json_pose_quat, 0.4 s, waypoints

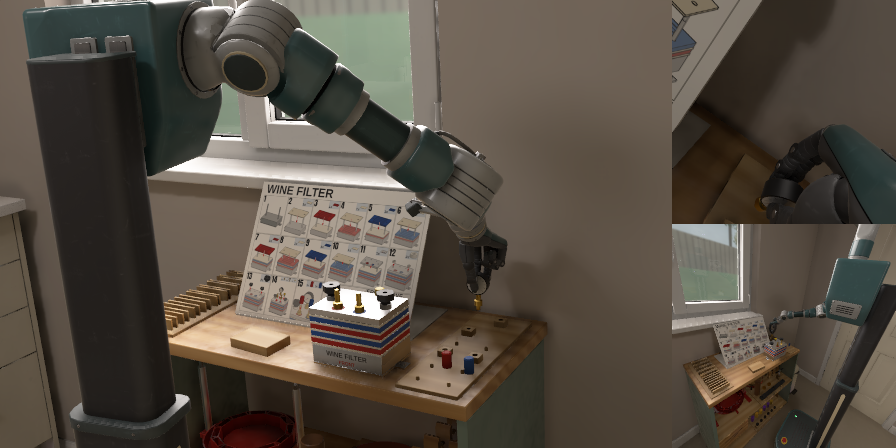R 603 -318 105, 1 1 -100, 98 -18 1, 12, tips 14 34 124, 24 60 125, 7 62 125, -10 42 56, -22 42 51. Base. Camera -971 -699 701, 89 38 -27, 37 -93 -7
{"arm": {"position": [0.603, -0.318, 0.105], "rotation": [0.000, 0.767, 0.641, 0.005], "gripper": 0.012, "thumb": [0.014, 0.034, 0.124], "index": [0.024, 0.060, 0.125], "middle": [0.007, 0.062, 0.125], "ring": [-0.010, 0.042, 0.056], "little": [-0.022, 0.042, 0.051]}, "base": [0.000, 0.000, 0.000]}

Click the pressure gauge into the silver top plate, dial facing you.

{"arm": {"position": [0.549, -0.223, 0.161], "rotation": [0.000, 0.767, 0.641, 0.006], "gripper": 0.000, "thumb": [0.018, 0.065, 0.109], "index": [0.021, 0.043, 0.118], "middle": [0.005, 0.046, 0.117], "ring": [-0.011, 0.043, 0.056], "little": [-0.021, 0.041, 0.052]}}
